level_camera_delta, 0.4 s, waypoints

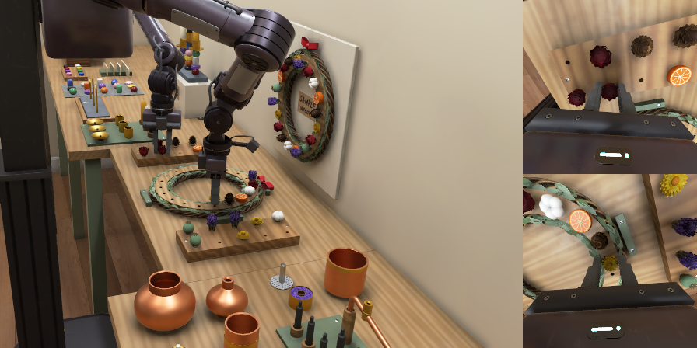R -72 611 1250, 0 100 1, 4 1 -100, 30. L -257 621 1570, 0 100 0, 100 0 9, 26. Base. Camera 664, 3 40 92, 100 -7 0

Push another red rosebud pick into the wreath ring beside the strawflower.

R500516499500469500470 L500500500500500500474 B500500500
